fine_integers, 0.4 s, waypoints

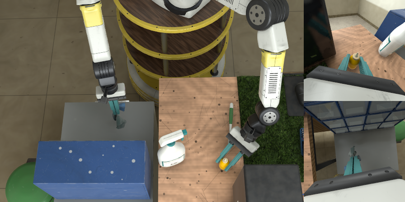R 599 253 781, 14 20 -97, 79 -61 -1, 2. L 463 715 803, 77 -1 -64, -1 -100 0, 33. Camera 870 883 2301, -24 -33 -91, -72 70 -6
59852,25284,78073,-27022,-13258,-3287,222,46295,71498,80265,28400,-182,13264,3329

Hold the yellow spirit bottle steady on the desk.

61280,23911,68073,-27056,-13231,-3346,91,46270,71474,80076,28514,-163,13135,2991
